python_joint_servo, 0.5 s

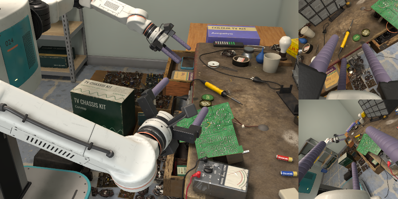R joints 138 49 13 89 67 -80 79, 668 -251 305, 25 96 -7, 97 -25 3, 116. L joints 86 91 86 124 45 34 21, 637 369 158, 82 -23 -53, -34 -93 -12, 72. Torso joints 604. Camera 709 -919 732, -14 84 -52, 99 16 0
right.servo_j([2.416, 0.857, 0.232, 1.557, 1.170, -1.389, 1.379])
right.gripper.move(0.116)
left.servo_j([1.493, 1.591, 1.500, 2.171, 0.777, 0.598, 0.367])
left.gripper.move(0.072)
torso.move(0.604)

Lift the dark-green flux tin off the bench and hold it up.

left.servo_j([1.521, 1.471, 1.484, 2.016, 1.197, 0.630, -0.319])
